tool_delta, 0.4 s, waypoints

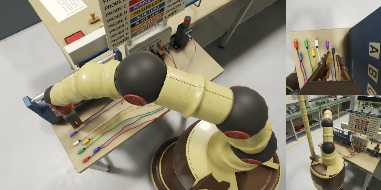R -304 919 261, -4 100 -4, -57 1 82, 19. Camera 986, 2 92 40, 100 -2 0

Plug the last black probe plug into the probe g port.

R501503545513498502500
